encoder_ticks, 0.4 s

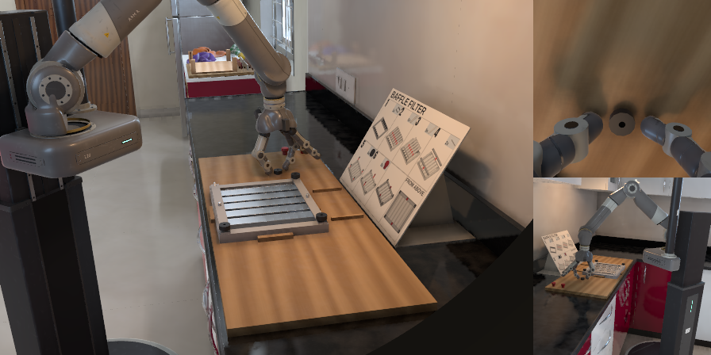R joints -49 43 11 100 -24 42 -4, 362 485 47, 2 3 -100, 49 87 3, 35, tips 0 -30 176, 30 123 159, 0 28 179, -30 122 159. Torso joints 814. Base. Camera 1110 -828 586, -48 80 -36, 86 50 -3
1488,2536,2177,3185,1778,2531,1999,35,0,-30,176,30,123,159,0,28,179,-30,122,159,814,0,0,2048

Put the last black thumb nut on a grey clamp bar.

1488,2537,2177,3187,1779,2523,2003,25,0,-25,176,30,125,157,0,22,179,-30,125,157,814,0,0,2048
